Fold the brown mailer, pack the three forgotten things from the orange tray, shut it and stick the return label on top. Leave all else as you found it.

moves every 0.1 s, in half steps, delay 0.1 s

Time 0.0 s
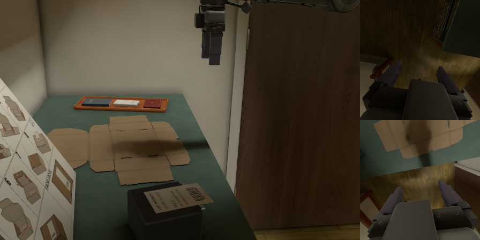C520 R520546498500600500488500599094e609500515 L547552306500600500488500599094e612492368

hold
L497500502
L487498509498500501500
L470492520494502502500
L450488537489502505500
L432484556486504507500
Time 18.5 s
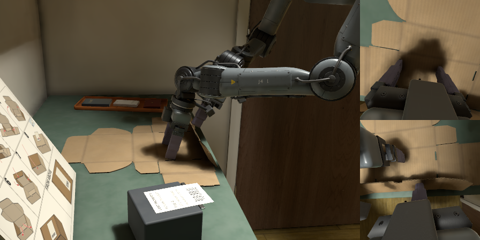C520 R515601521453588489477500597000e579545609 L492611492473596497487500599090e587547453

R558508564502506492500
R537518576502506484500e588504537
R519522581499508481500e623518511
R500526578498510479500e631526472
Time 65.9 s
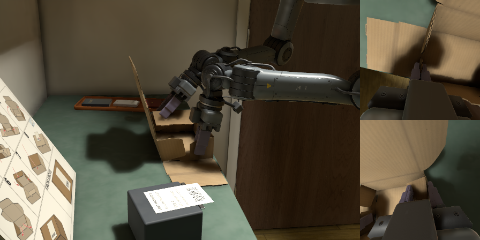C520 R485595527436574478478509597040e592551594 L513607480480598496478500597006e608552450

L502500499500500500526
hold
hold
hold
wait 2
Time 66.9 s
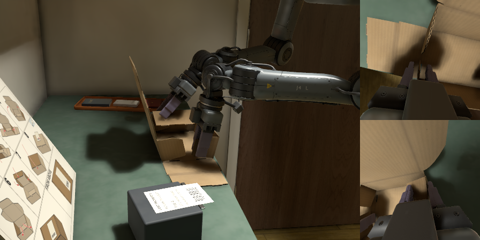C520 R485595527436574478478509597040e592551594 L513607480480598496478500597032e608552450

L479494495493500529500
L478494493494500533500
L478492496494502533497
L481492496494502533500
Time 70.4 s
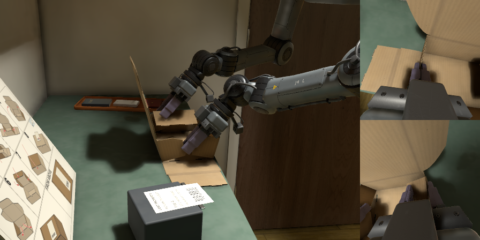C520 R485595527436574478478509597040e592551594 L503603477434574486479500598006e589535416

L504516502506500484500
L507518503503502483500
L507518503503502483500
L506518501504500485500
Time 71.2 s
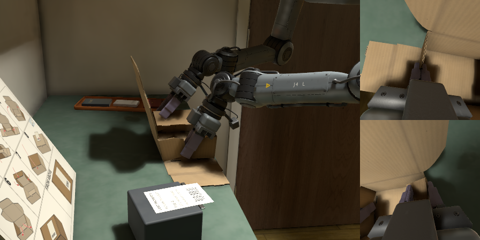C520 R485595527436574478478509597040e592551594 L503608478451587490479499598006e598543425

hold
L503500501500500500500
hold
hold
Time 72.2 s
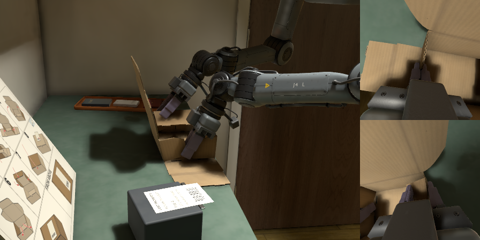C520 R485595527436574478478509597040e592551594 L504608478453587490479500598010e598543426

hold
hold
hold
hold
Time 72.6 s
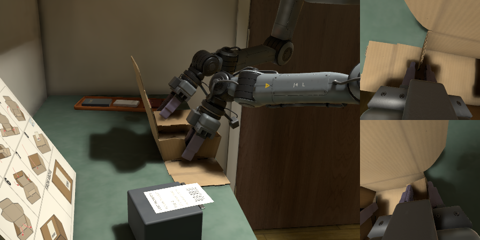C520 R485595527436574478478509597040e592551594 L504608478453587490479500598026e598544426

L506498501502494496500
L516490502506482491500
L523480501508472487500
L524472503508468487500
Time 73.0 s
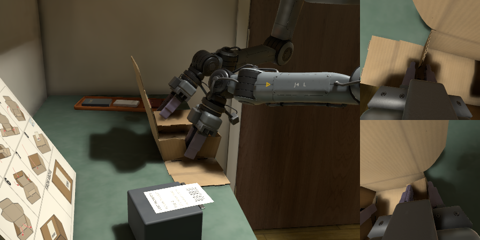C520 R485595527436574478478509597040e592551594 L506606478458590489470498595026e600545428

L523468501507466488503
L523468501507466488500
L523466501507468488500
L522466504507468488500
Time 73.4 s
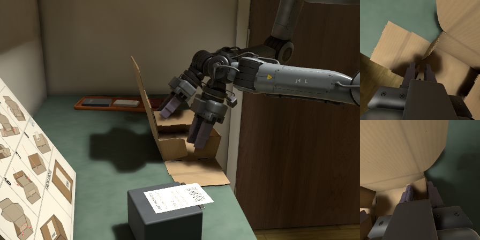C520 R485595527436574478478509597040e592551594 L511599478469594485447496585027e603548436

L521466505507468488500
L521466503507468488500
L514466503507468488531
L497470499507466488500
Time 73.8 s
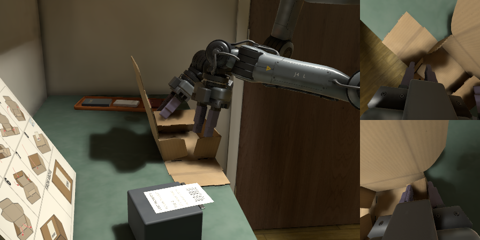C520 R485595527436574478478509597040e592551594 L516591479482597484428497569036e604550443

L486476497508466490525
L485488496508468494500
L489498498508468497503
L492502498506466498500
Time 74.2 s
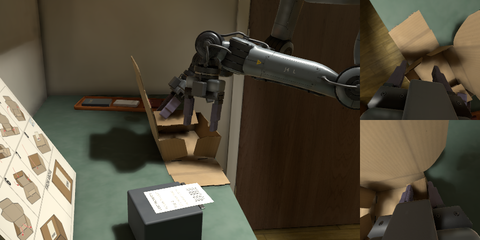C520 R485595527436574478478509597040e592551594 L513587478491599487412499548071e600550449

L492504498506466498503
L492506498508466497500
L493506500508466497503
L493506500507466500500
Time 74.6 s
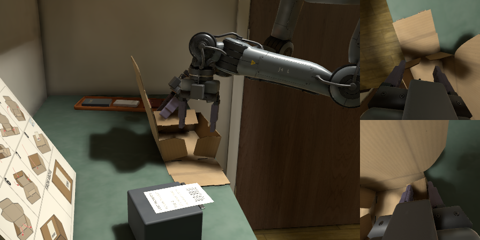C520 R485595527436574478478509597040e592551594 L511588478496600491403498523077e597550452

L494506499507466500503
L493506500509466499500
L491506501508468497503
L493506500506468498500
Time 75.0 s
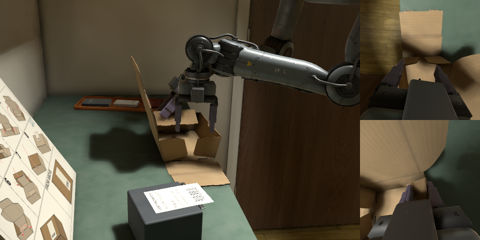C520 R485595527436574478478509597040e592551594 L510590478499600497400499497083e596550455

L494510499504472499500
L497518499504484499500
L497520499503494501500
L500518500
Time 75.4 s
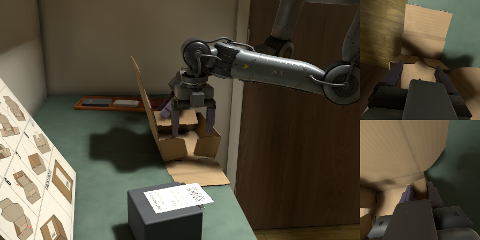C520 R485595527436574478478509597040e592551594 L509593478500600501402500480083e595550458

L500512500
L501510502
L501512502500500500496
hold
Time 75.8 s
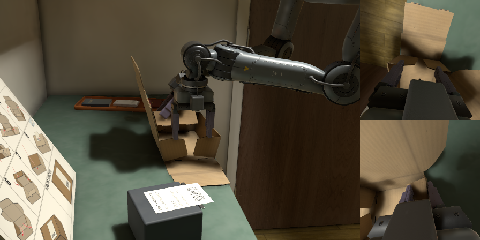C520 R485595527436574478478509597040e592551594 L508594478500600501402500480082e595550459

L503514501500500500496
hold
hold
hold
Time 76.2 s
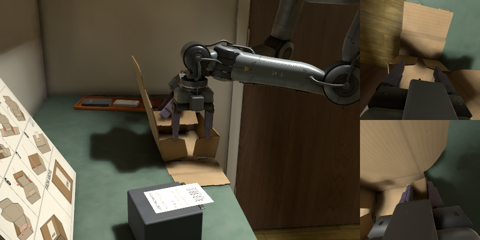C520 R485595527436574478478509597040e592551594 L508594478499600501402499480078e596550459

L504512499499502498496
L504514499
L506514501501500497496
L506514501
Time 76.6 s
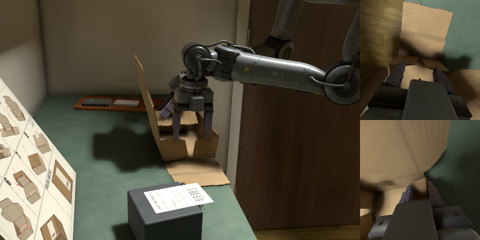C520 R485595527436574478478509597040e592551594 L508595478498600500402498480069e596550458

L506514501501500497496
L506516501
L506516501499500496496
L506516501
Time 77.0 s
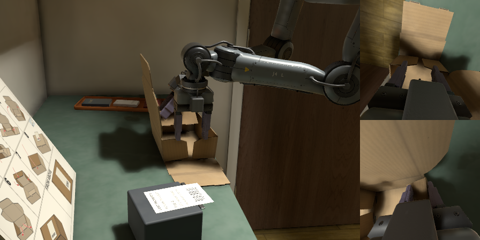C520 R485595527436574478478509597040e592551594 L508595478498600500402499480060e596550459

L503516501501502497496
L503518501
L504516499499500498496
hold
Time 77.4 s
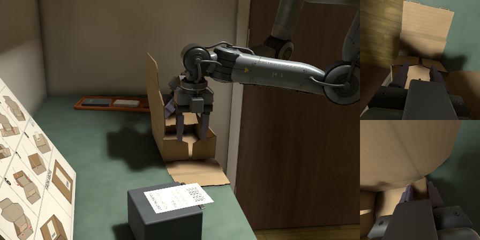C520 R485595527436574478478509597040e592551594 L508596478499600500402499480050e596550459

L504514499
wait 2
R503502501500502500496
R506506501499502498500
R507510500499502496500
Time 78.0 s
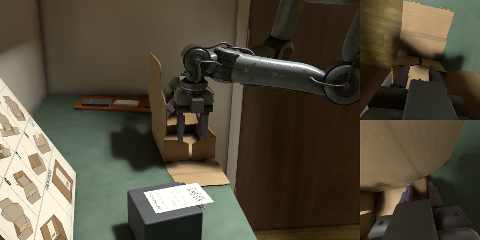C520 R485595527436574479479510597040e592551594 L508596478498600500402498480051e596550459

R510512500499502496500
R508512502498502497500
R511516498
R509516499499500496500
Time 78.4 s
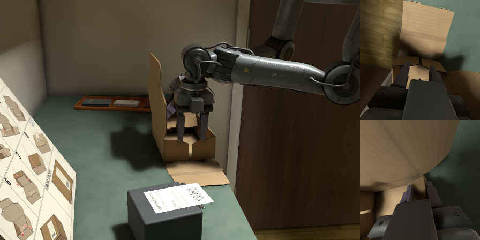C520 R486597527437575479480511597037e593551593 L508596478499600500402499480051e596550459

R509518499499500496496
R507518500501500497500
R506520498503498498500 L504514499
R504518499504498499500
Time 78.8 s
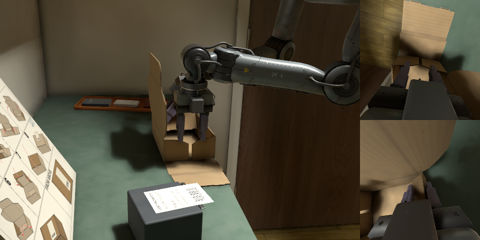C520 R487600528438576479481511598034e593551593 L508596478498600500402498479051e596550459

R504516499
R503510501502500499500
hold
hold
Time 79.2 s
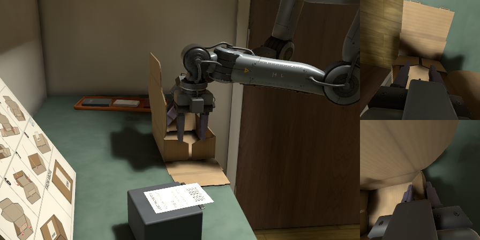C520 R487602528438576481480509598033e593551593 L508596478498600500402498480051e596550459

R501506502517500503496
R502508506532500507500
R500508510536500507500
R499508513535500505500
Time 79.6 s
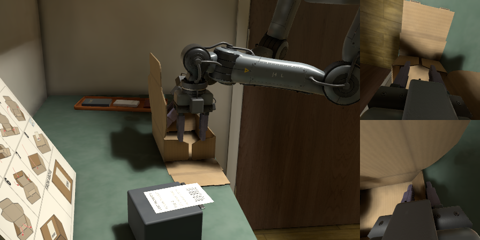C520 R487602529435576492480493598034e588550595 L508596478498600500402498480051e596550459

R500512514525502505500
R500514514
R500518514
R502522513504502499496
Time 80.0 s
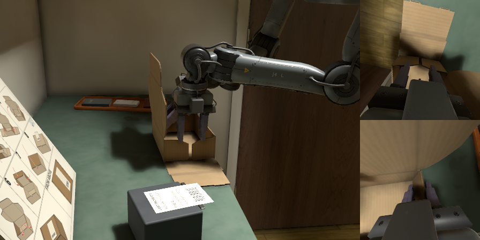C520 R487603530433574502481481596030e580548595 L508596478498600500402498480051e596550459

R503522512
R504522509504500499496
hold
R504514507502502499496
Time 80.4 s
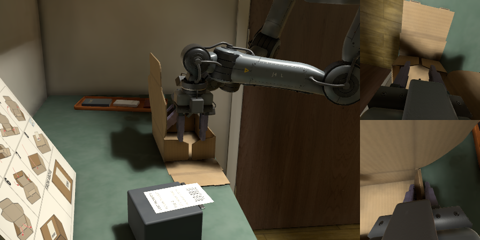C520 R487605531433575502480480596026e580548595 L508596478499600500402499480051e596550459

hold
R505512504504502499496
hold
R505512504504500499496
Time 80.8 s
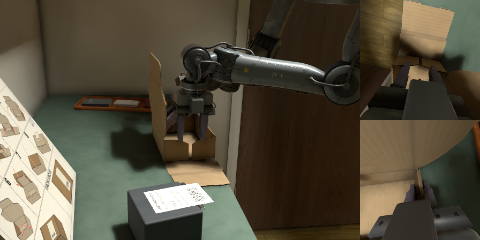C520 R487605532434575502481480596023e581549595 L508596478499600500402499480050e596550459

hold
R505510504503502501506
hold
R505510504504502499506
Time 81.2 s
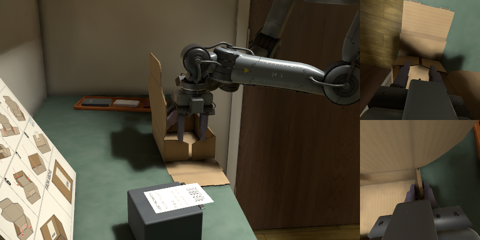C520 R486605532434575501480481596021e581549595 L508596478499600500402499480050e596550459

hold
R507510503504502499506
hold
hold
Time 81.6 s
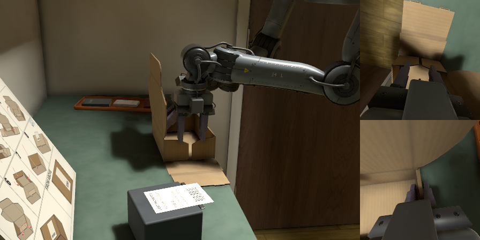C520 R487606532434575501480481596020e581549595 L508596478499600500402499480050e596550459

R506510501506502501506
hold
R506510501503502501509
R507516503
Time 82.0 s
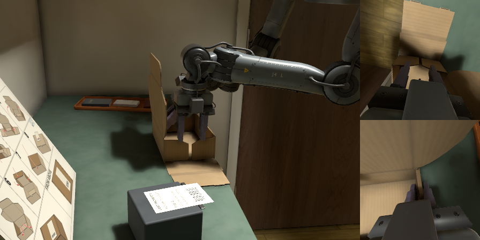C520 R487606532434575501480481596020e581549595 L508596478499600500402499480050e596550459

R509522503506502501500
R511528505
R512532504506502501509
R513536505
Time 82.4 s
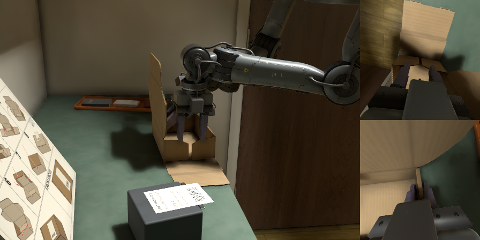C520 R487606532434575502480480596022e581549595 L508596478499600500402499480050e596550459

R513538505502502503509
R513538505502500503500
R513534505502500506509
hold
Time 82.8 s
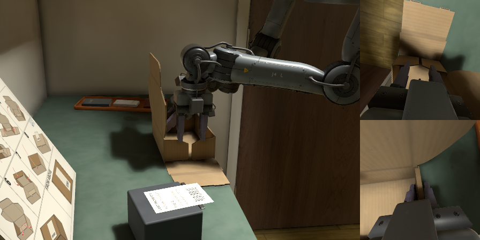C520 R487608532436577503481480596024e581549594 L508596478499600500402499479050e596550459

R512530504
hold
hold
hold
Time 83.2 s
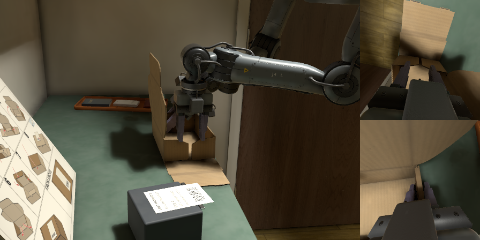C520 R487608532436577503481480596023e581549594 L508596478499600500402499479050e596550459

hold
hold
hold
hold
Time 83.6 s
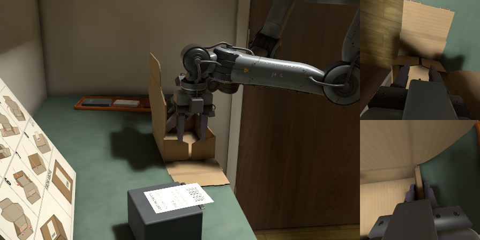C520 R487608532436577503481480596023e581549594 L508596478499600500402499479050e596550459

hold
hold
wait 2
R508512502500500507490
R506500501500500507510 L506510498
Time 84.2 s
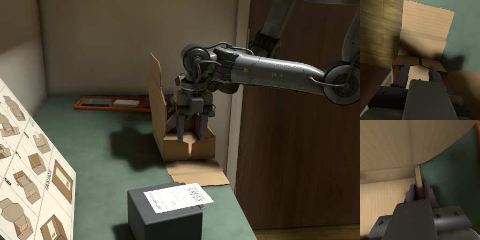C520 R487608532436577503481480596023e581549594 L508596478499600500402499480050e596550459

R504496499 L506494498
R502494499500498507511 L508474497501502497496
R499482496495500503500 L503470491494510499500
R501466497491502497516 L502480482487520502492
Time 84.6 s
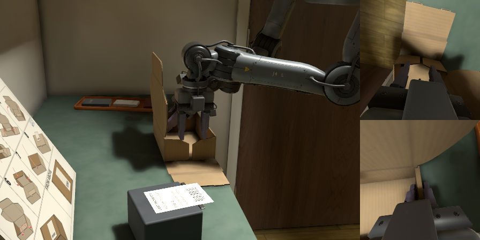C520 R488607532436576502481481596021e581549594 L509593478499600500402499480051e596550458

R502446496485502488500 L504490478485526503500
R506436498482502481500 L505498475482528502492
R513442487486502476500 L503500476481530504500
R517456469492500474500 L503500476481530504497
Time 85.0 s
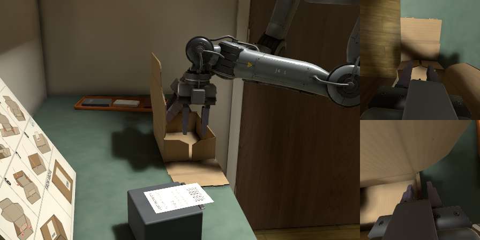C520 R489596531443582494481493598037e586550594 L510590473496599489400496499039e595549450

R521476452498500472500 L504500473481530504500
R523496445503500469503 L502500474481530504496
R523504445506500469500 L500502476482530505500
R521502449505500472500 L501502477482530505496
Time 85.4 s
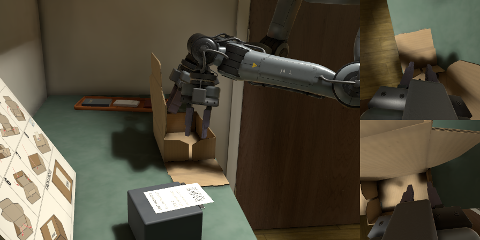C520 R494590522462592492481500598037e584551582 L510590468490596475403495522032e595547440

R515502468503500483500 L501502477481530504500
L499502477482530502496
R501502502502500499500 L500502478484530501500
L499504477487530502496
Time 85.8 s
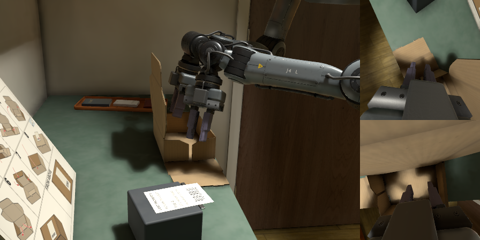C520 R497590515474596495481500598040e579549575 L510590463479592465411497545024e595544430

L496510469494530499500
L497516463503532491496
L494520463507534488500
L492522464508534490496
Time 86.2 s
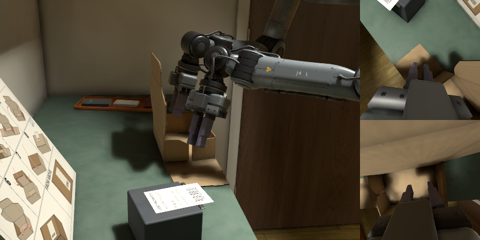C520 R497590515474597495481499598040e579549575 L510592456473591467424502565016e601544426

L491522462508532490500
L493522461508532490497
L491522462507532488500
L491522462507532488500
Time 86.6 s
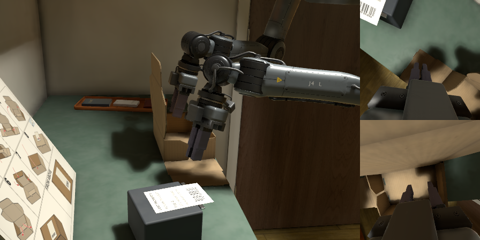C520 R497590515474597495481499598040e579549575 L508597448474594479443502582009e610549437

L490520461508534490500
L493522461508534490491
L494522463507532488500
L494518466505530489500
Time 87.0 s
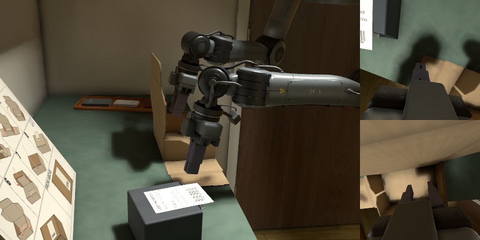C520 R497590515474597496481499598040e579549575 L506602439479597491467501594000e608551449

L495510479504518495500
hold
hold
hold
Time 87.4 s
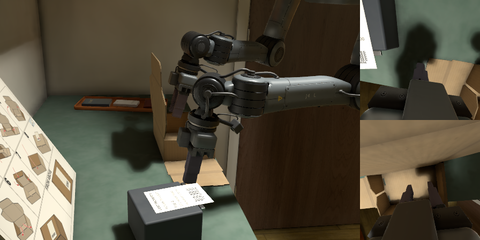C520 R497590515474597495481499598040e579549575 L506604434482598497481499598000e602551453

R500500500
hold
R500512500
R500532500
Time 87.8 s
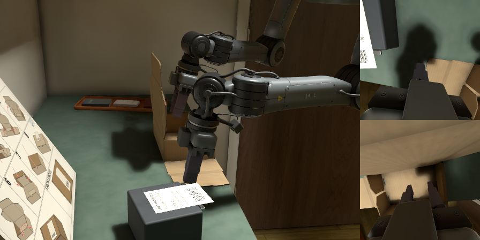C520 R497590515474597495481499598040e579549575 L506604434482598497480499598000e603551452

R500550500
R500564500497502499500
R502566499 L500508500
R501556497500500500500 L499520498
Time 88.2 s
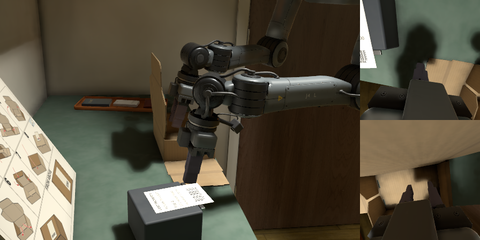C520 R496601515475597495481500598040e581550573 L506604434482598497480499598000e603551452

R500540500 L497526499500502500500e495498479
R498522501 L496526505e495496479
R500514500 L499522506e499498488
R504512499 L500518507e501500494
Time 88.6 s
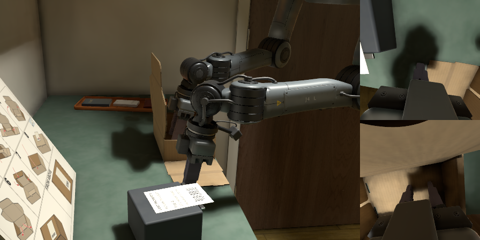C520 R496610515475597495481500598040e583550571 L505609435482598497481500598000e602551449

R508514502 L500512507
R511518502 L498504511
R511522502 L500502514
L500502517
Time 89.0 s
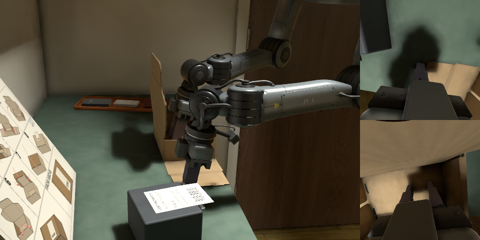C520 R496611515474596495481500598040e583550571 L504612437482598497481499598000e602550448

L501496516
L501482516
L501472519
L500468522
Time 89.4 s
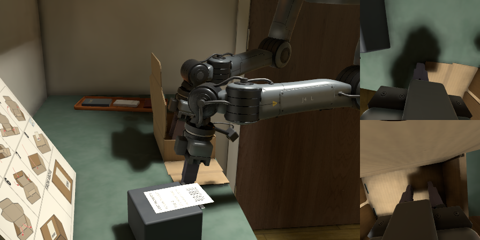C520 R496611515474596495481500598040e583550571 L504610438482598496480501598000e602550448

L499464527504500499500
L498464536508500502500
L496470544512500504500
L494482552516500506500
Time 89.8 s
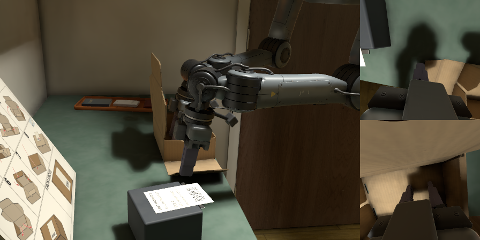C520 R496611515474596495481500598040e583550571 L503601441482598498480499598000e601551454

L494498555520500508500
L495512549520500508500
L500520532514500507500
L502532518
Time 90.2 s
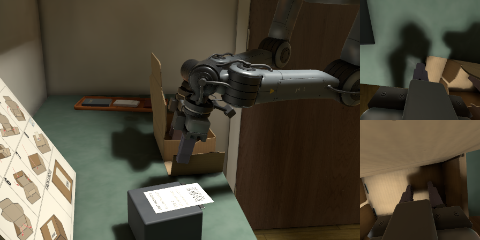C520 R496611515474596495481500598040e583550571 L501599451478597510481486597000e600551464

L504542507
L505550504
L506556505
L504552507
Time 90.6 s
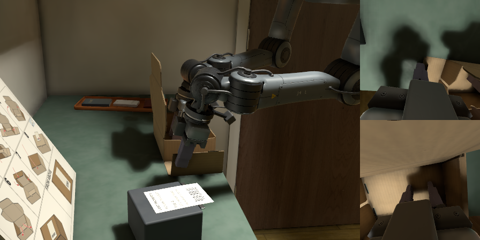C520 R496611515474596495481500598040e583550571 L501604452475596513481482597000e601550464

L501516497
L502506503
L504504507
L503502508
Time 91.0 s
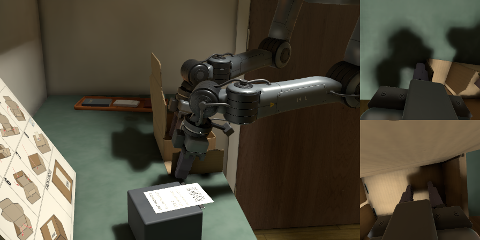C520 R496611515474596495481500598040e583550571 L501611453476596513481482597000e602551461

L504496509
L502488511499500503500
L503484512
L503480515501498504500
